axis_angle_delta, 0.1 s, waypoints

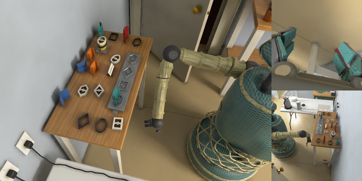R 612 41 276, 17 -41 -90, 92 38 0, 94. Base. Camera 533 869 1811, 16 -58 -80, -96 -28 1

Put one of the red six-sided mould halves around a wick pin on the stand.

position: 7.7 -6.0 -5.1; rotation: -0.23 -0.20 0.95 31.2
base: 0.0 0.0 0.0
